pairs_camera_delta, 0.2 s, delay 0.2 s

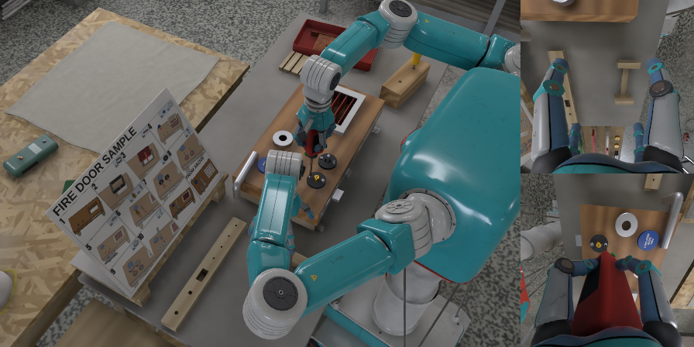R 130 -82 1255, 0 60 80, -34 -75 56, 35, tips 0 -26 122, 23 0 122, 0 22 122, -25 0 122. L 50 116 1192, 1 60 80, 96 -23 16, 126, tips 0 73 123, 72 0 123, 0 -73 123, -73 0 123. Base. Camera 1229, -1 -60 -80

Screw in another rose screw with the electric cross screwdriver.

R: position x=-1 y=-3 z=-3 rotation rx=+0.0 ry=-1.1 rz=-1.7 grip=-15 thumb thumb_x=+0 thumb_y=+31 thumb_z=-19 index index_x=-43 index_y=+0 index_z=-34 middle middle_x=+0 middle_y=-42 middle_z=-34 ring ring_x=+42 ring_y=+5 ring_z=-32 | L: position x=-1 y=+0 z=+0 rotation rx=+0.0 ry=+0.0 rz=+0.0 thumb thumb_x=+0 thumb_y=+0 thumb_z=+0 index index_x=+0 index_y=+0 index_z=+0 middle middle_x=+0 middle_y=-1 middle_z=+0 ring ring_x=+1 ring_y=+0 ring_z=+0 | base forward=+0 left=+0 turn_left=+0.0
